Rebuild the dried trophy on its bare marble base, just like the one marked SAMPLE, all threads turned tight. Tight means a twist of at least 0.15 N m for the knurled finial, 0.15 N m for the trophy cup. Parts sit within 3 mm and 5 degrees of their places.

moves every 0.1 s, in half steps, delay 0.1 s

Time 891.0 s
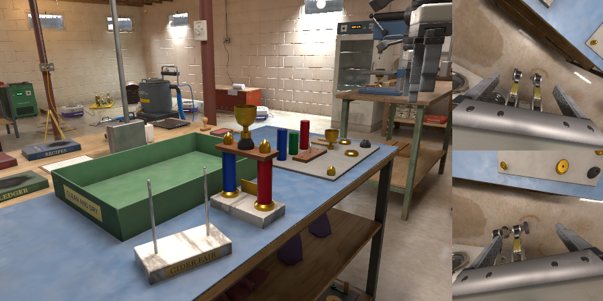C518 R622540481500600500537500593110e693482492 L580521399500600500537500593110e596480330

hold
R500496500 L500496500
R500482500e500482500 L500482500e500482500
R500466500e500464500 L500466500e500464500
R500454500e500456500 L500454500e500456500
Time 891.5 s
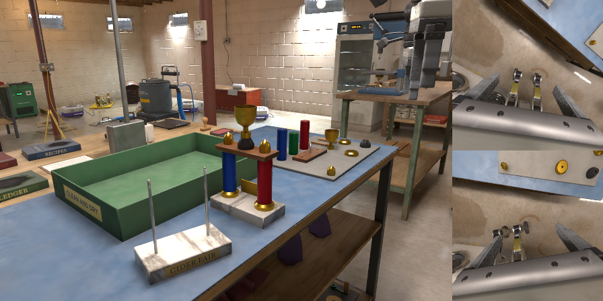C518 R622537481500600500537500593110e693480492 L580518399500600500537500593110e596478330

R500448500e501456498 L500448500e501456503
R500450500e501456498 L500450500e502456501
R500458500e500458500 L502458501e500458500
R500460500e500458500 L500462500e500458500
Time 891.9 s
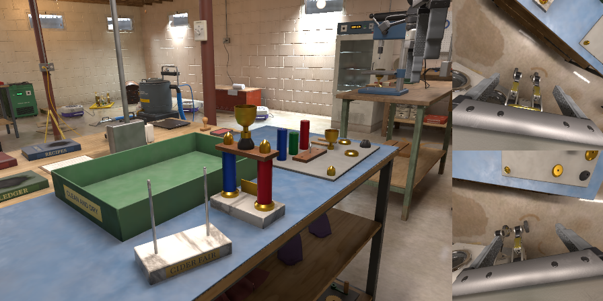C518 R622525481500600500537500593110e693468492 L580506399500600500537500593110e596466330

R500462500e500460500 L500462500e500460500
R500472500e499464502 L500470500e497464498
R500488500e499478502 Le497478498
R500498500
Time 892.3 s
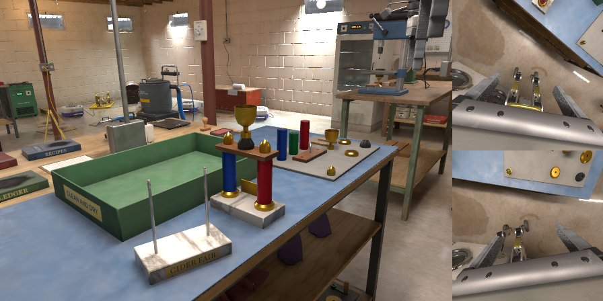C518 R622519481500600500537500593110e693462492 L580500399500600500537500593110e596460330

hold
hold
hold
hold
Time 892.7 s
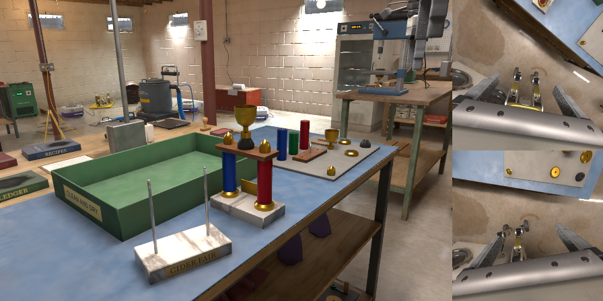C518 R622519481500600500537500593110e693461492 L580501399500600500537500593110e596459330

L500498500 B500500507
B500500519
R498500499 B500500533
L499500497 B500500546
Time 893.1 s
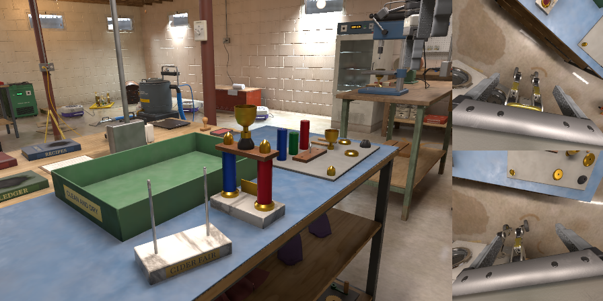C518 R618519479500600500533500594110e690461492 L580500395500600500533500594110e597459328

L499500497 B500500557
R498500499 L499500497 B500500565
B500500570
B500500572
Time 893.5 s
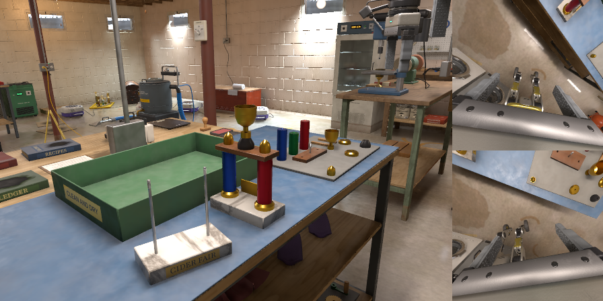C518 R600520465500600500516500599110e671461491 L578500375500600500516500599110e606459313

B500500570
B500500566
B500500560
B500500550
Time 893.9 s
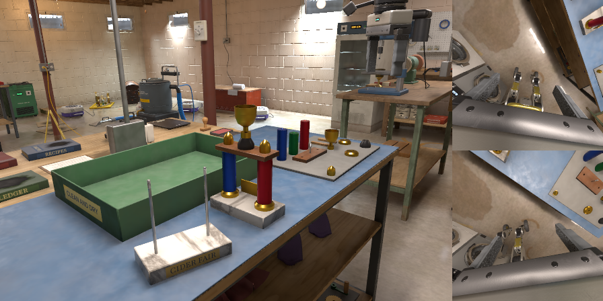C518 R584520445500600500495500600110e646461485 L580501352500600500495500600110e622459297

B500500538
B500500525
B500500511
R502500504 L499500504 B505500501
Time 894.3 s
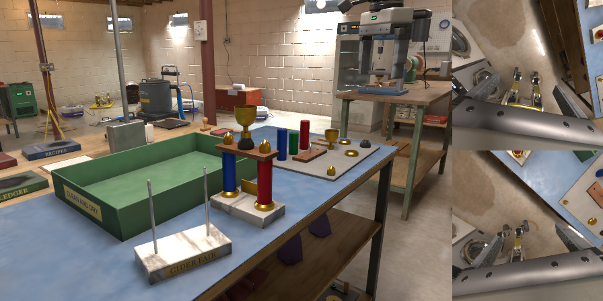C518 R577520434500600500484500599110e633461479 L584501341500600500484500599110e632459290

B514500499
R497500501 B524500500
B535500501
B544500501
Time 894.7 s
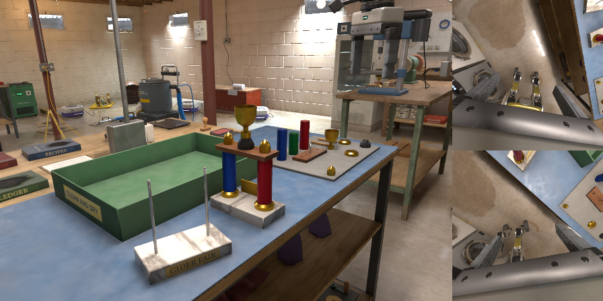C518 R570519433500600500484500599110e628461479 L576500341500600500484500599110e626459289

B551500501
B557500501
L498500499 B562500501
B565500501
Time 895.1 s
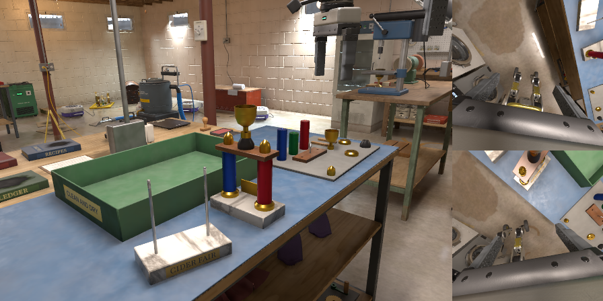C518 R543519428500600500484500599110e599461474 L550500336500600500484500599110e598459285

B566500501
B566500501
B563500501
B559500501
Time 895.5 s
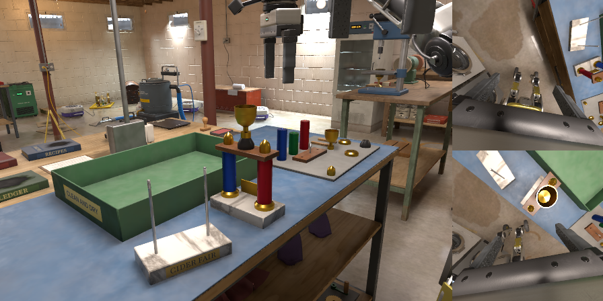C518 R517519424500600500484500599110e577461470 L524500332500600500484500599110e577459281

B554500501
B547500501
B539500501
B530500501
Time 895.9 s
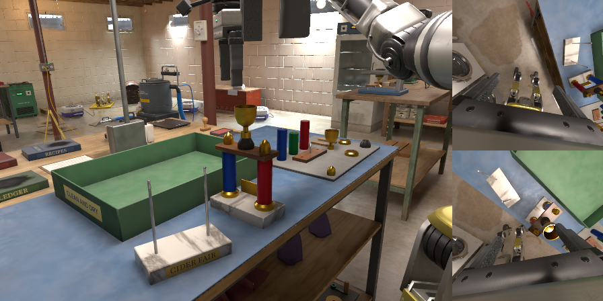C518 R494520420500600500483500599110e552461466 L501501328500600500483500599110e553459277

B520500500
B509500500
B502500494
B499500481
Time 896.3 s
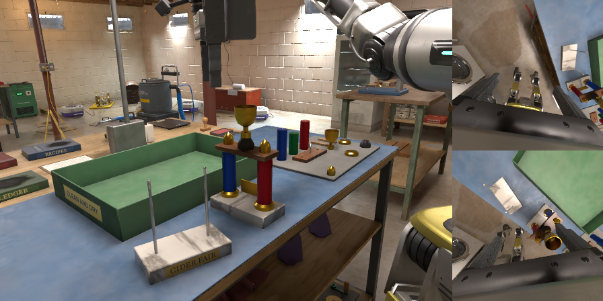C518 R488519419500600500484500599110e543461465 L494501327500600500484500599110e543459276

B499500464
R499502504 L498500503 B500500450
B501500439
L501500503 B501500434
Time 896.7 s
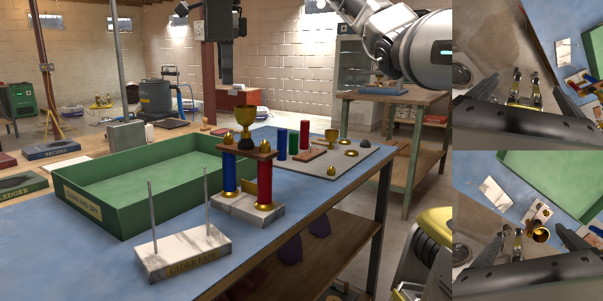C518 R497520434500600500498500600110e559461472 L491500342500600500498500600110e531459284

B500500434
B500500440
B500500449
B500500462
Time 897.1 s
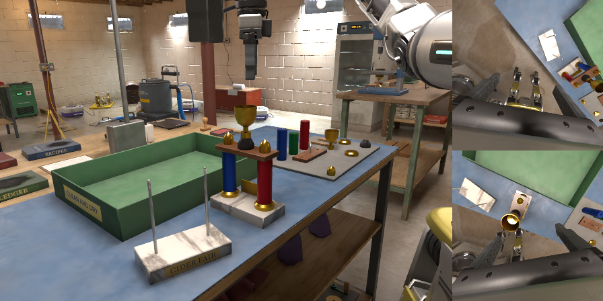C518 R513519452500600500517500599110e580461477 L489500363500600500517500599110e518459298

B500501479
R499500497 L499500497
R498498496 L499500494
hold
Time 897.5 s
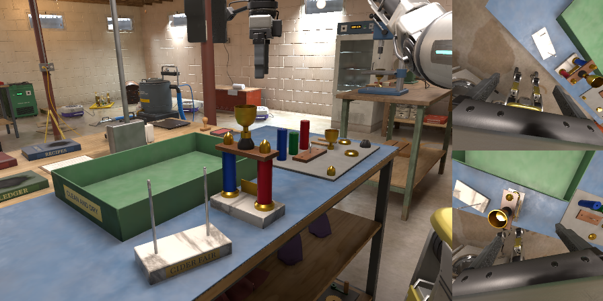C518 R516519454500600500520500598110e584461477 L489500366500600500520500598110e516459300

hold
hold
hold
hold
R519514518504512501500 L498500472
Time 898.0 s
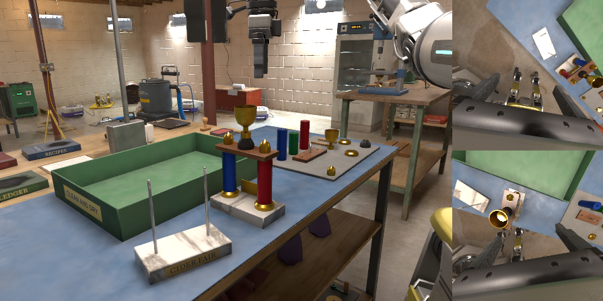C518 R516519454500600500520500598110e584461477 L489500366500600500520500598110e516459300

R540530537509528501500 L496500442
R559542552512540504500 L497500420
R571552563515546503500 L494500411
R574556568517550500500 L493498408e522514425
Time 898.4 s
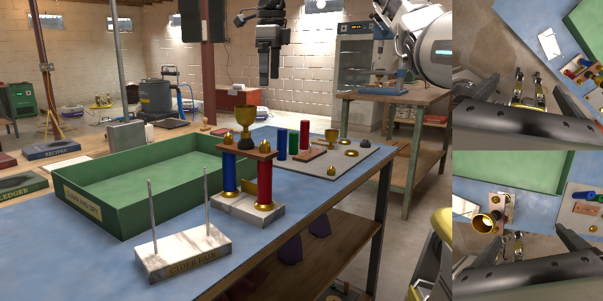C518 R525527463499600507542494590110e596468483 L488501352500600500520500598110e518462286

R576556569518552498500 L494498406e527514429
R577554568517550497500 L494500406e525520432
R575552564515550496500e556544510 L494500411e524522437
R573552563515548496500e553504490 L494500413e524524444
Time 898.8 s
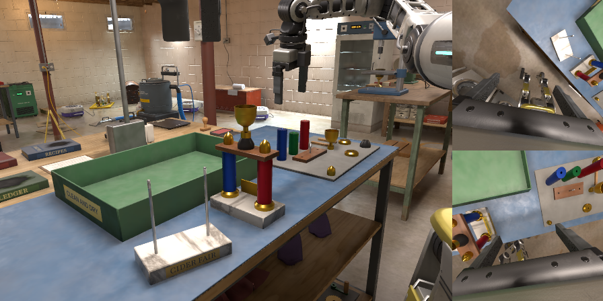C518 R540537476504598518569485570110e607479487 L487500334500600501520499598110e522465274

R573550563517548497500e548474477 L494502413e525526449
R575550564516550499500 L495502423e522524457
R576552567516550501460 L494500438e518518466
R577556568517550504460 L497498462
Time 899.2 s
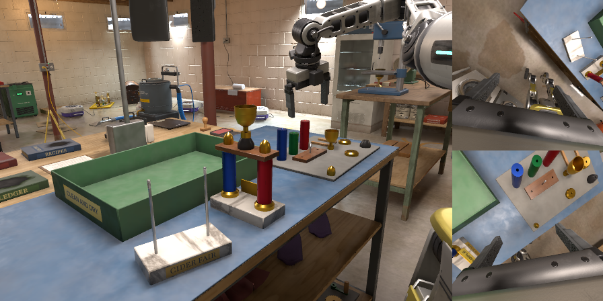C518 R558550492514596526591477533107e619474482 L486501314500600501520499598110e529471261

R577556568517548507474
R577554568519548508500 L500500500
R577554568522548508500
R576554567523546509500
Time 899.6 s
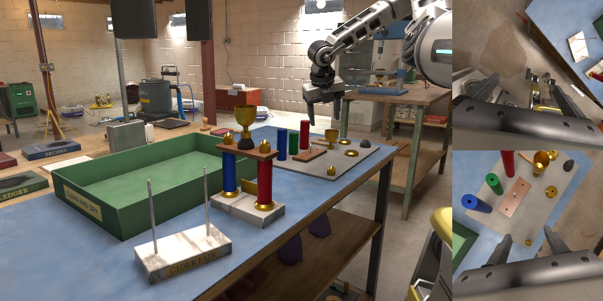C518 R573561505519593531598480499066e622471479 L485500311500600500520500598110e529472260

R577552568526544508500
R578552566528542505500 L500500500
R578554566529542503500
R577554565529542500500
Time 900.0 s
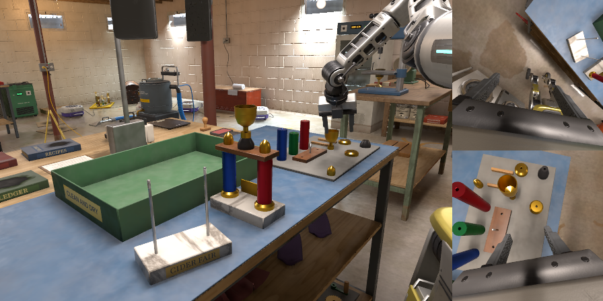C518 R592575522528586542591490459066e621474481 L485500311500600500520500598110e529472260

R577552565527542499500
R560548551521532498500
R537544531514520497500
R517530514507510497500
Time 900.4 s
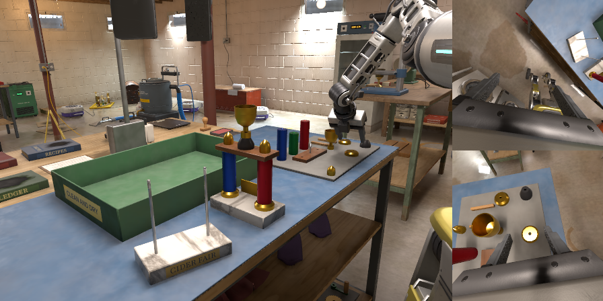C518 R606585533540579547578499437066e618482485 L485500311500600500520500598110e529472260

hold
R500500500
hold
hold
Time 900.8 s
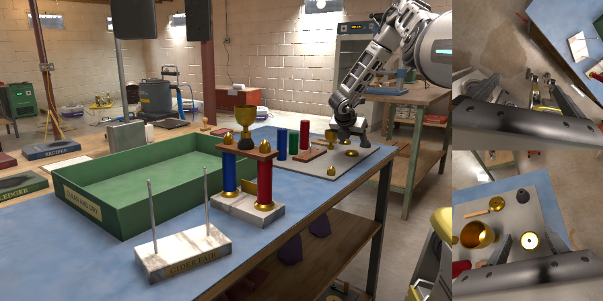C518 R608588535543577548575500434066e617485487 L485501311500600500520500598110e529472260

R498514499
R495532497
R495538497
R498530499502500501500
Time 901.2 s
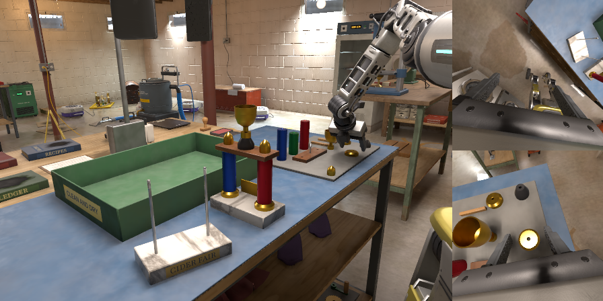C518 R607594535543577548575500434066e615490489 L485501311500600500520500598110e529472260

R500518500
R498508499500500500500
hold
hold
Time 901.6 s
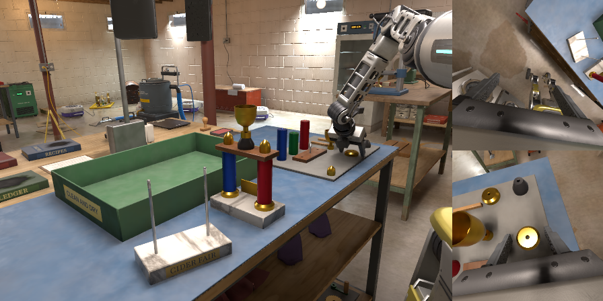C518 R607596535543577548575500434066e615492489 L485500311500600500520500598110e529472260

R500500500500500500460
R500500500500500500460
R500500500500500500490
R500500500500500500490
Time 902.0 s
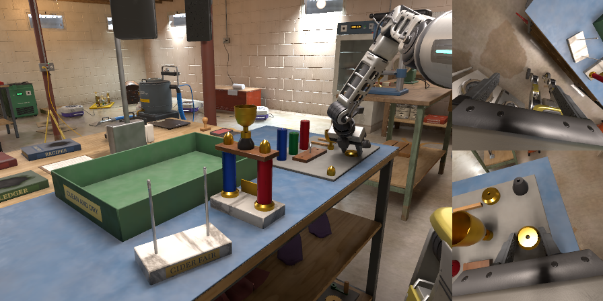C518 R607596535543577548575500434046e614492489 L485500311500600500520500598110e529472260

R500498500500500500490
R498478499
R492450497499498502500e519466486
R465436483495492504500
R435438465491486506500
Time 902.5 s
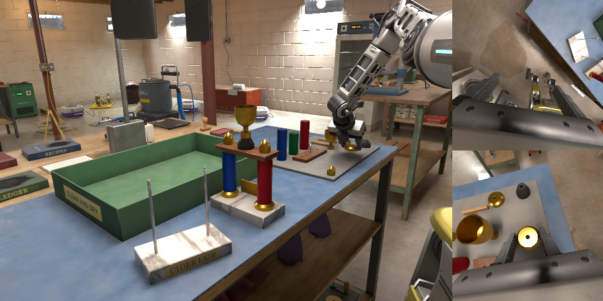C518 R606589534541577548576500435046e616488488 L485501311500600500520500598110e529472260

R414444455489482509500
R406450453486480510500
R406452450486478510500
R406452450487478508500
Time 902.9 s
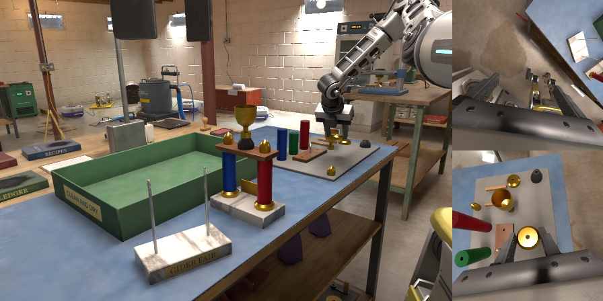C518 R584576522527585545585500448046e620480484 L485500311500600500520500598110e529472260

R404452449485478507500
R404454449485478507500
R407454448485480507500
R408452446487480505500
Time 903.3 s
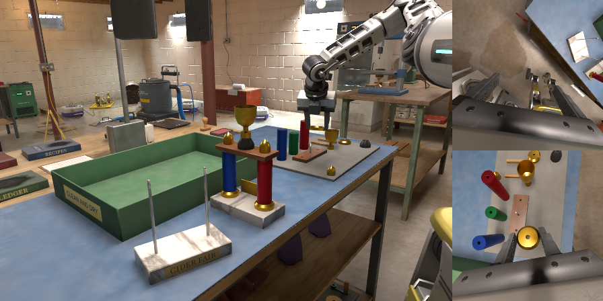C518 R566566512517590541592500461046e620481485 L485501311500600500520500598110e529472260

R410450443488478504500
R413450440488478504500e467572526
R414450438491478503500e449596528
R418450436494478501500
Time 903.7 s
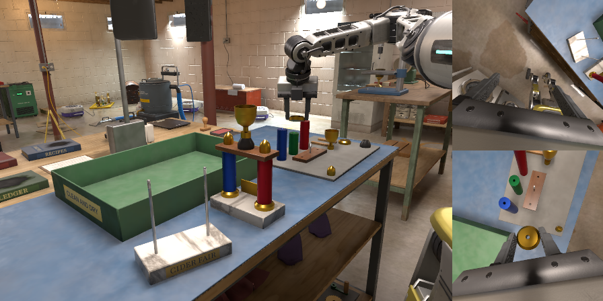C518 R544553498507594533598500479046e611498491 L485501311500600500520500598110e529472260

R435460446497482501500
R454472461497488501500
R466478469500490500500e447534500
R469480471500490500500e458500500
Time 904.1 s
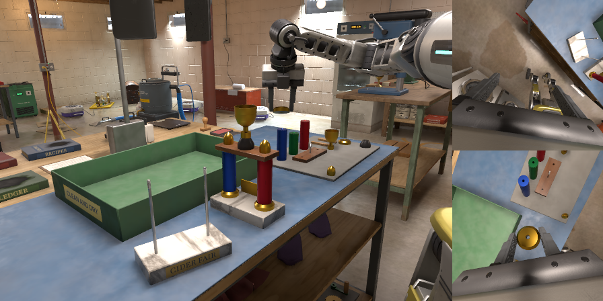C518 R533547488504595532599500489046e599513493 L485500311500600500520500598110e529472260

R467480470499492502500e463482501
R465478466499490502500e463476501
R463472462500488500500e457472499
R462470459500488500500e453468497
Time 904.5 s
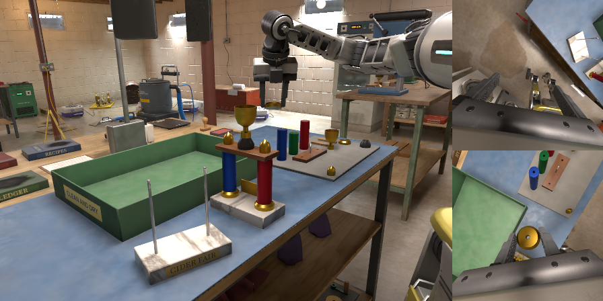C518 R526542481501595532600500497046e590511492 L485500311500600500520500598110e529472260

R459468454502488501500e447464493 Le502498501
R446460441502484501500e431456484 Le502502501
R433452427503478499500e419448476
R428452421504476501500e415444465
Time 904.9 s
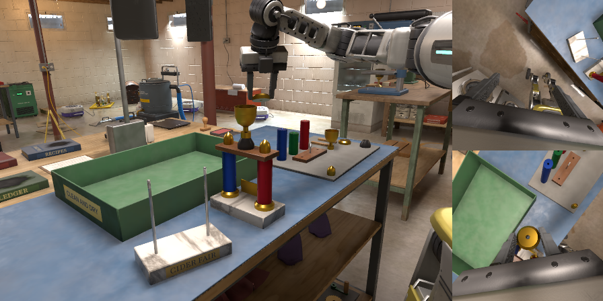C518 R513532467497594533599500511046e572500489 L485501311500600500520500598110e529472260

R429458417506476502500e419440459
R431468414505476503500e428428450
R430478411505476503500e435418439
R431488409508476503500e440424429
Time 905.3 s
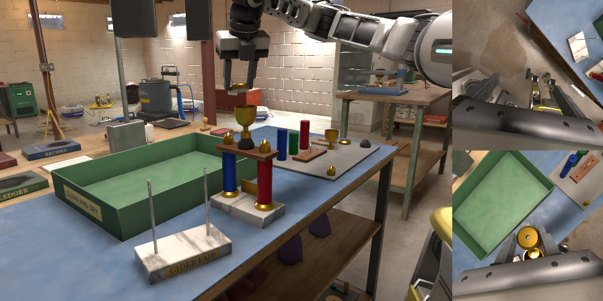C518 R500526451490593536596500527046e559489481 L485500311500600500520500598110e529471260

R433496407509474504500e436452427
R433508407510474507500e435476426
R435518407510476507500e436492424
R438524406512476508500e438504421
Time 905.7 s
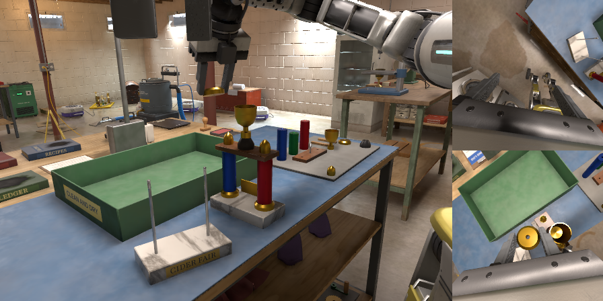C518 R485526431480589540590500544046e545477465 L485500311500600500520500598110e529471260

R439530405512476508500
R441534406512476508500
R441534406510476510500
R441532406510476510500
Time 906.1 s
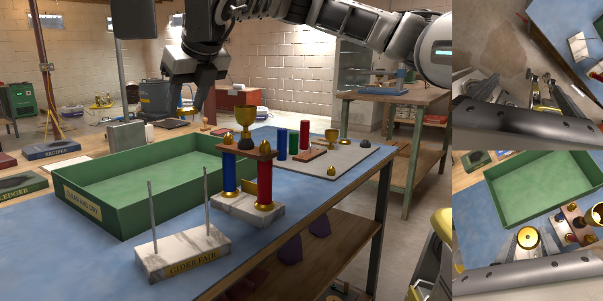C518 R470533407466583544579500561046e530480442 L485500311500600500520500598110e529472260

R443536407510476510500
R445546411509478511500
R453554427508480510500
R472558456504488505500e486546461
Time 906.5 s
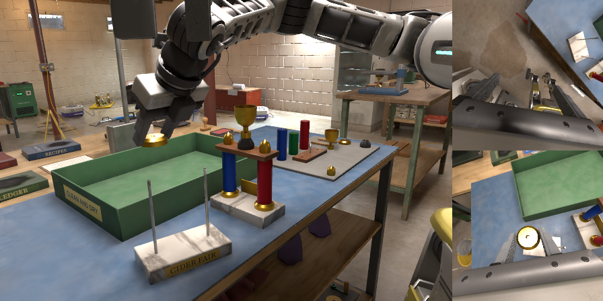C518 R458543388454577544568500573046e524487423 L485501311500600500520500598110e529472260

R489552485
R497530498499498502500
hold
hold
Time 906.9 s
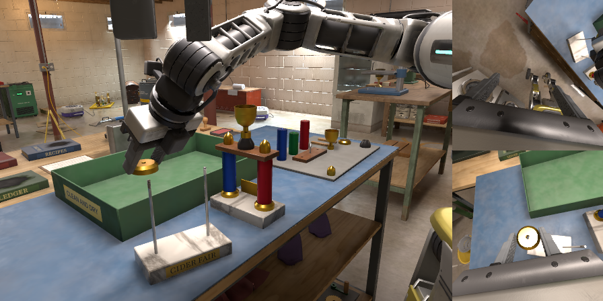C518 R457550386452576543566500575046e522492421 L485501311500600500520500598110e529471260

hold
R506514499501500498500
R510526500
R507528500
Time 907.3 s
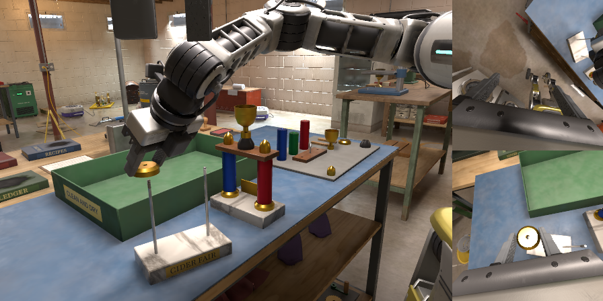C518 R458553386452577543566500575046e522494421 L485501311500600500520500598110e529471260

R502522501
R500512500
R500504500
hold
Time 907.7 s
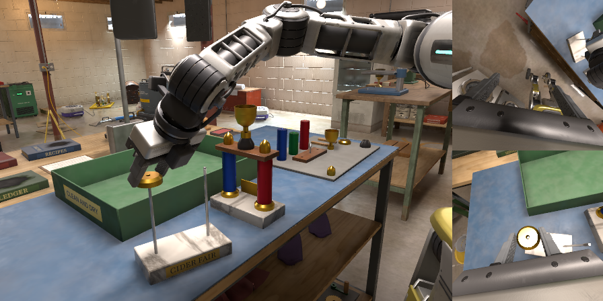C518 R458556386452577543566500575046e522495421 L485501311500600500520500598110e529471260

hold
R500526500
R500554500
R500572500
R500578500
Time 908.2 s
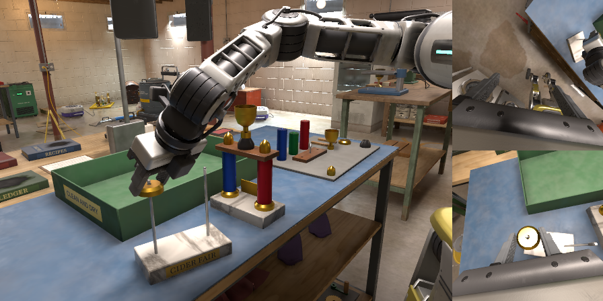C518 R458562386452577543567499575046e522498420 L485500311500600500520500598110e529471260

R502582501
R502582501
R500578500
R500570500
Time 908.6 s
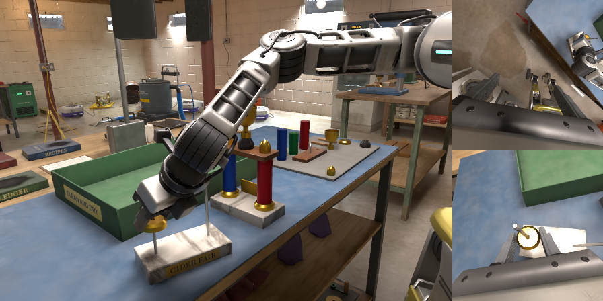C518 R458582386452577543566500575046e521511417 L485500311500600500520500598110e529471260

R500550500
R502530501
R502514501
hold
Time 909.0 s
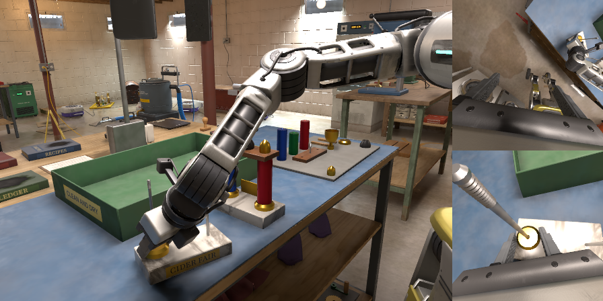C518 R458591386452576543566500575046e522516415 L485501311500600500520500598110e529471260

hold
R500500500501500498514
hold
hold
